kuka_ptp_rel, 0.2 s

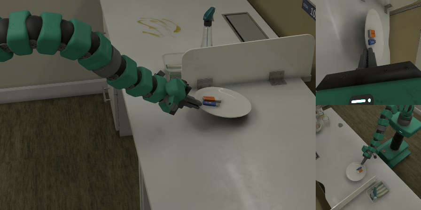R joints -29 16 22 23 -1 -7 61, 797 142 815, 82 18 -55, 54 7 84, 3. Torso joints 223. Camera 412 -1274 1778, 15 82 -55, 98 -18 -1

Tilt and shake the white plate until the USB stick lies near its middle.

PTP_REL {A1 1.50, A2 -0.36, A3 -1.35, A4 0.44, A5 3.14, A6 0.47, A7 -1.09}
GRIP(0.0)
